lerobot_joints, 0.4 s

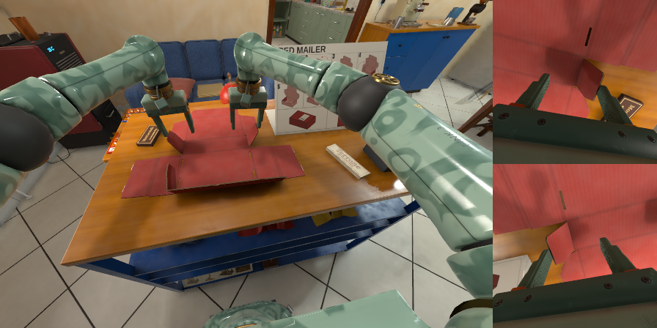R joints 102 11 -85 50 125 -112 78, 647 -105 82, 2 5 -100, 4 100 5, 78. L joints 104 10 -90 44 130 -110 68, 657 121 83, 0 -6 -100, 3 100 -6, 78. Torso joints 246. Base. Head -11 49. Camera 178 -15 418, 65 -13 -75, -19 -98 0
{"right_j1.pos": 102.3, "right_j2.pos": 11.1, "right_j3.pos": -85.3, "right_j4.pos": 50.2, "right_j5.pos": 125.3, "right_j6.pos": -111.8, "right_j7.pos": 77.8, "right_grip.pos": 71, "left_j1.pos": 104.2, "left_j2.pos": 10.3, "left_j3.pos": -89.8, "left_j4.pos": 44.2, "left_j5.pos": 129.5, "left_j6.pos": -110.2, "left_j7.pos": 67.8, "left_grip.pos": 71, "t1.pos": 246.2, "forward.pos": 0.0, "left.pos": 0.0, "turn_left.pos": 0.0, "pan.pos": -10.9, "tilt.pos": 48.7}

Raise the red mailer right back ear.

{"right_j1.pos": 97.4, "right_j2.pos": 15.9, "right_j3.pos": -77.7, "right_j4.pos": 54.5, "right_j5.pos": 125.9, "right_j6.pos": -101.5, "right_j7.pos": 71.4, "right_grip.pos": 35, "left_j1.pos": 99.8, "left_j2.pos": 15.1, "left_j3.pos": -82.3, "left_j4.pos": 47.6, "left_j5.pos": 132.2, "left_j6.pos": -101.8, "left_j7.pos": 61.5, "left_grip.pos": 35, "t1.pos": 244.9, "forward.pos": 0.0, "left.pos": 0.1, "turn_left.pos": 0.0, "pan.pos": -10.9, "tilt.pos": 48.7}
